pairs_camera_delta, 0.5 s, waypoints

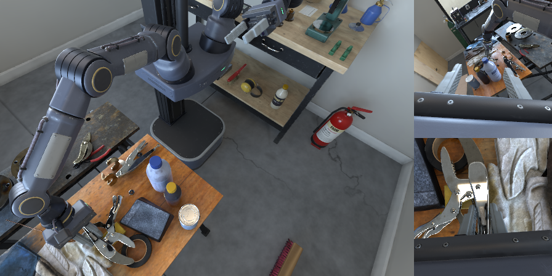R -337 297 597, 30 72 63, -61 65 -45, 22. L 82 -263 528, -73 67 -13, -48 -36 80, 70. Camera 717, 7 -51 -86

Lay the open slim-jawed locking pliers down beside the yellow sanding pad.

R: position x=-1 y=+3 z=+4 rotation rx=+0.1 ry=+0.3 rz=-0.1 grip=-21 | L: position x=+0 y=+0 z=+0
